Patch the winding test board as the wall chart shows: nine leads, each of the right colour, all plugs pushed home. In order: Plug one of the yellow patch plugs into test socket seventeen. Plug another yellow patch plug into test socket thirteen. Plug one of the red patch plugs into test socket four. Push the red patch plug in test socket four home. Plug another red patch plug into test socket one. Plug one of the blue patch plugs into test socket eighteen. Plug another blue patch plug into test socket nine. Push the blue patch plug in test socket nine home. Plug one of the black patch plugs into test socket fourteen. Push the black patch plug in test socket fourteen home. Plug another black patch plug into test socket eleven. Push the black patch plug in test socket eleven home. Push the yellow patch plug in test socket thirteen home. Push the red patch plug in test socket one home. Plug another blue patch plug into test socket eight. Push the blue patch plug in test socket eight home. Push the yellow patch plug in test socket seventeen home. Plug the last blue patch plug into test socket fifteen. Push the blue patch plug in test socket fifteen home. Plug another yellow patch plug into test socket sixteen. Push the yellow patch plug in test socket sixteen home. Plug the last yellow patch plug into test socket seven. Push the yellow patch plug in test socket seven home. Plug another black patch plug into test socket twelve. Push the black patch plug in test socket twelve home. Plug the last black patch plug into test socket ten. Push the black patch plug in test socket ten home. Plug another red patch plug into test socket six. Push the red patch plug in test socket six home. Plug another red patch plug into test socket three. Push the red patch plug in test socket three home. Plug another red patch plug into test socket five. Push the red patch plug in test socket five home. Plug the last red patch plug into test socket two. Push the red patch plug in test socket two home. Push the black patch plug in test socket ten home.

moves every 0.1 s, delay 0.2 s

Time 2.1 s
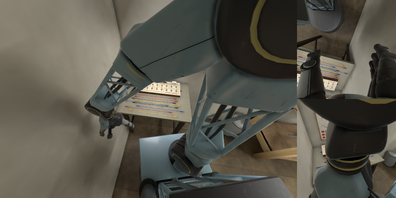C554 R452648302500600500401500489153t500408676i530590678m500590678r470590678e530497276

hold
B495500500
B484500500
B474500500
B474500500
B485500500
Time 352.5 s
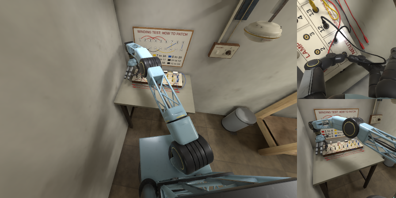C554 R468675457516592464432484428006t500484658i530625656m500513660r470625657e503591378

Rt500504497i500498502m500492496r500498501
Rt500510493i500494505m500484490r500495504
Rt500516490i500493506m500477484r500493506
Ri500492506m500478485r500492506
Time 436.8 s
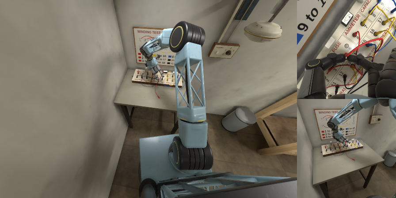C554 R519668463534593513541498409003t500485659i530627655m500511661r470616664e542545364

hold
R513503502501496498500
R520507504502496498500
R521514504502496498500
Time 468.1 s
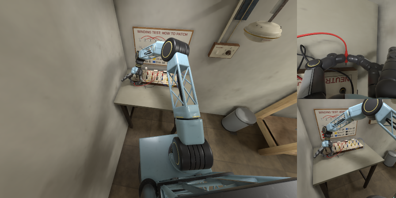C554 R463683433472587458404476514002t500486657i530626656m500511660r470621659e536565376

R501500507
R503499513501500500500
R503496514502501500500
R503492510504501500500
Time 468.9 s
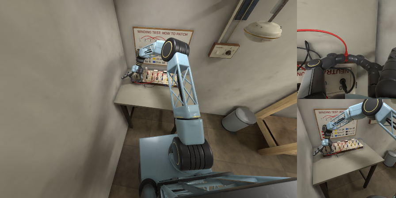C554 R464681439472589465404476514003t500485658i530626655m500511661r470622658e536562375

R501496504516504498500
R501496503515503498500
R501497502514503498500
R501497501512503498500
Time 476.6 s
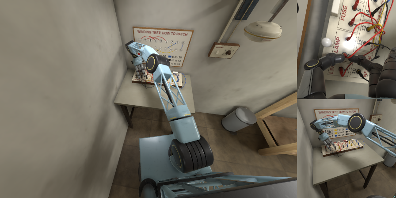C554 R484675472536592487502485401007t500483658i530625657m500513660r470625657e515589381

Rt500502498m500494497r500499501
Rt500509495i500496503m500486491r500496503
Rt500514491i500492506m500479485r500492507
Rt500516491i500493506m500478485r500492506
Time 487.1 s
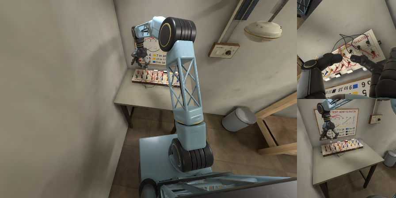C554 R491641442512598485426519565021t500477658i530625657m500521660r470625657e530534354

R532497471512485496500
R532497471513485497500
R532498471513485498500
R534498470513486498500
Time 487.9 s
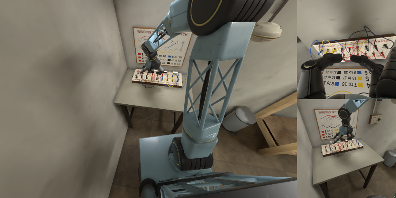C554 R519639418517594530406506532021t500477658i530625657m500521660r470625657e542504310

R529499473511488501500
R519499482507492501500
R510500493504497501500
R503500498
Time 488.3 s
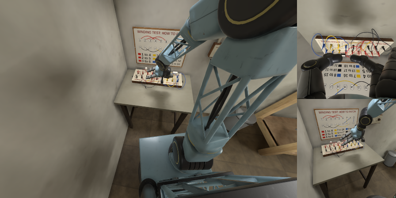C554 R532638407508587549401500515021t500477658i530625657m500521660r470625657e545498291

hold
hold
hold
hold
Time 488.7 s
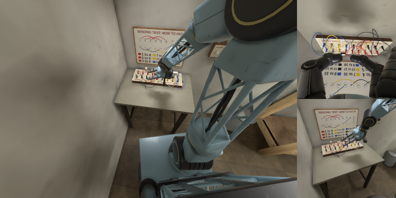C554 R532638407507586550401500515021t500477658i530625657m500521660r470625657e545498290

hold
hold
hold
hold
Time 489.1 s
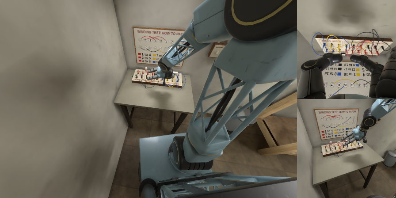C554 R532638407507586550401500515021t500477658i530625657m500521660r470625657e545498290

hold
hold
hold
hold
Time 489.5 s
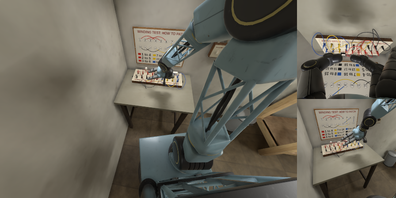C554 R532638407507586550401500515021t500477658i530625657m500521660r470625657e545498290

done
